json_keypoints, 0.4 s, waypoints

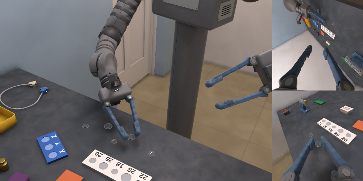R 568 215 842, 24 80 -55, 95 -32 -5, 23. L 448 405 1026, 78 -50 -38, 8 68 -73, 44. Camera 970 661 1389, -58 -61 -55, -73 69 0
{"right": {"points": [539.0, 119.1, 908.3, 547.7, 222.0, 843.5, 588.5, 208.3, 841.5]}, "left": {"points": [354.5, 465.1, 1071.0, 450.4, 426.5, 1002.2, 445.3, 383.4, 1048.8]}}

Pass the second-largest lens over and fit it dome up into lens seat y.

{"right": {"points": [557.2, 104.4, 967.9, 565.8, 212.6, 912.8, 597.6, 193.5, 895.4]}, "left": {"points": [371.2, 459.5, 1070.6, 472.7, 417.7, 1012.5, 446.3, 366.0, 1038.5]}}
